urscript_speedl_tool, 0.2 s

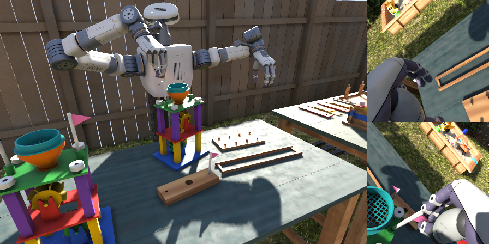R -92 140 783, 5 100 -4, 69 -6 -72, 0, tips 15 39 124, 24 52 125, 7 52 125, -10 43 56, -22 42 51. L 357 227 979, 0 100 0, -39 0 92, 60, tips 15 -9 124, 24 -84 125, 6 -84 125, -10 -40 66, -22 -40 59. Base. Camera 529, -1 40 92, 100 4 0

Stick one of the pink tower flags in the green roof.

speedl(in_tool([0.000, -0.006, 0.013, 0.00, 0.00, 0.00]), a=5) # right
rq_move(255) # right
set_thumb([0.000, 0.000, 0.000]) # right
set_index([0.000, 0.000, 0.000]) # right
set_middle([0.000, 0.000, 0.000]) # right
set_ring([0.000, 0.000, 0.000]) # right
set_little([0.000, 0.000, 0.000]) # right
speedl(in_tool([0.000, 0.000, 0.000, 0.00, 0.00, 0.00]), a=5) # left
rq_move(96) # left
set_thumb([0.000, 0.000, 0.000]) # left
set_index([0.000, 0.000, 0.000]) # left
set_middle([0.000, 0.000, 0.000]) # left
set_ring([0.000, 0.000, 0.000]) # left
set_little([0.000, 0.000, 0.000]) # left
set_base([0.000, 0.000, 0.00])
